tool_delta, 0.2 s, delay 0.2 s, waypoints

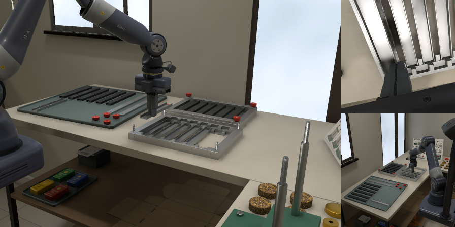R -55 361 1116, -1 100 0, 89 1 -47, 1. Base. Camera 445, 0 31 95, 100 -1 0

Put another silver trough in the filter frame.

R499554499498501494499 B500500500
